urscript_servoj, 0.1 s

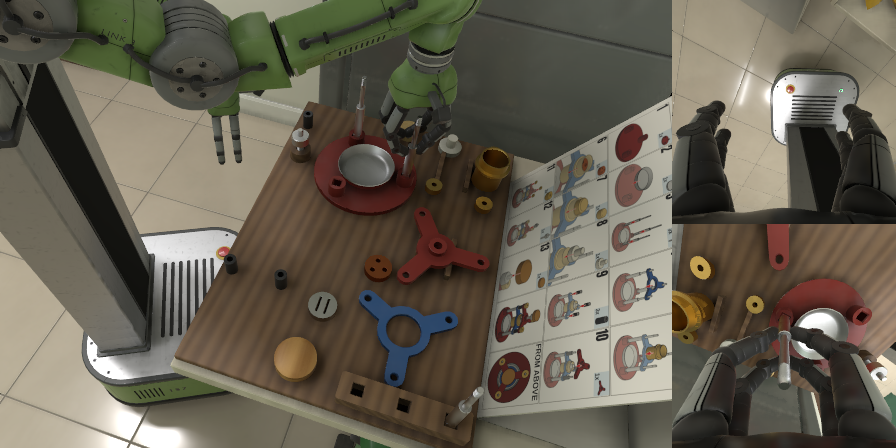R joints -6 -8 54 61 130 135 -48, 507 -156 961, 1 0 -100, -100 -5 -1, 9, tips 19 -12 146, 18 13 145, -18 6 143, -18 -5 143. L joints -16 -34 11 88 159 77 -95, 208 161 696, 0 0 -100, 0 -100 0, 126, tips 18 74 147, 18 -74 147, -18 -74 147, -18 74 147. Torso joints 831. Base. Camera 265 -697 1526, 14 57 -81, 98 -16 6
servoj([-0.0962, -0.1313, 0.9369, 1.0564, 2.2623, 2.3577, -0.8354]) # right
rq_move(236) # right
set_thumb([0.019, -0.012, 0.146]) # right
set_index([0.018, 0.013, 0.145]) # right
set_middle([-0.018, 0.006, 0.143]) # right
set_ring([-0.018, -0.005, 0.143]) # right
servoj([-0.2813, -0.6010, 0.1954, 1.5367, 2.7666, 1.3354, -1.6654]) # left
rq_move(0) # left
set_thumb([0.018, 0.074, 0.147]) # left
set_index([0.018, -0.074, 0.147]) # left
set_middle([-0.018, -0.074, 0.147]) # left
set_ring([-0.018, 0.074, 0.147]) # left
set_torso([0.831])
set_base([0.000, 0.000, 0.0000])

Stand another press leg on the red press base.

servoj([-0.0940, -0.1344, 0.9372, 1.0583, 2.2631, 2.3570, -0.8370]) # right
rq_move(255) # right
set_thumb([0.019, 0.002, 0.140]) # right
set_index([0.018, -0.007, 0.136]) # right
set_middle([-0.018, -0.007, 0.137]) # right
set_ring([-0.018, 0.008, 0.137]) # right
set_base([0.000, 0.000, 0.0002])
